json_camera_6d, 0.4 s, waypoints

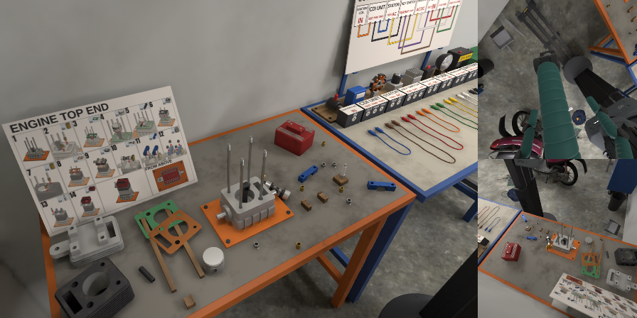R 362 132 223, -2 76 65, -51 -57 65, 128. Base. Camera 684, 2 -76 -65
{"arm": {"position": [0.362, 0.132, 0.223], "rotation": [-0.863, 0.313, -0.397, -0.505, -0.565, 0.652], "gripper": 0.128}, "base": [0.000, 0.000, 0.000]}

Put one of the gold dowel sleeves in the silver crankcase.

{"arm": {"position": [0.361, 0.133, 0.223], "rotation": [-0.863, 0.314, -0.397, -0.505, -0.565, 0.652], "gripper": 0.128}, "base": [0.019, 0.000, -0.077]}
